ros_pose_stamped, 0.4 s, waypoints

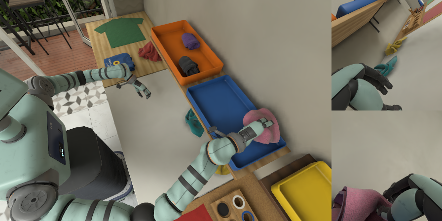R 804 -285 1214, 87 2 -50, 50 -1 87, 6, tips 15 34 102, 18 53 106, 4 52 106. L 513 211 903, 12 -24 -96, -68 68 -25, 30, tips 12 -18 104, 18 -61 105, 3 -61 105. Base. Camera 405 -358 1696, 21 46 -86, 92 -39 1
right_pose: {position: {x: 0.8039, y: -0.2846, z: 1.2140}, orientation: {x: 0.611, y: 0.614, z: 0.362, w: 0.345}}
right_gripper: {position: 0.0056}
right_thumb: {thumb_x: 0.0148, thumb_y: 0.0341, thumb_z: 0.1023}
right_index: {index_x: 0.0184, index_y: 0.0527, index_z: 0.1057}
right_middle: {middle_x: 0.0041, middle_y: 0.0519, middle_z: 0.1059}
left_pose: {position: {x: 0.5127, y: 0.2110, z: 0.9030}, orientation: {x: -0.374, y: 0.918, z: -0.135, w: 0.008}}
left_gripper: {position: 0.0304}
left_thumb: {thumb_x: 0.0123, thumb_y: -0.0178, thumb_z: 0.1042}
left_index: {index_x: 0.0181, index_y: -0.0608, index_z: 0.1051}
left_middle: {middle_x: 0.0032, middle_y: -0.0608, middle_z: 0.1051}
base: {forward: 0.0000, left: 0.0000, turn_left: 0.000}

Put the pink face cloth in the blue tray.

right_pose: {position: {x: 0.7832, y: -0.2853, z: 1.1971}, orientation: {x: 0.624, y: 0.635, z: 0.334, w: 0.311}}
right_gripper: {position: 0.0000}
right_thumb: {thumb_x: 0.0152, thumb_y: 0.0483, thumb_z: 0.0962}
right_index: {index_x: 0.0167, index_y: 0.0383, index_z: 0.1003}
right_middle: {middle_x: 0.0039, middle_y: 0.0444, middle_z: 0.1022}
left_pose: {position: {x: 0.5128, y: 0.2110, z: 0.9030}, orientation: {x: -0.374, y: 0.918, z: -0.136, w: 0.008}}
left_gripper: {position: 0.0306}
left_thumb: {thumb_x: 0.0124, thumb_y: -0.0175, thumb_z: 0.1042}
left_index: {index_x: 0.0181, index_y: -0.0602, index_z: 0.1050}
left_middle: {middle_x: 0.0033, middle_y: -0.0605, middle_z: 0.1051}
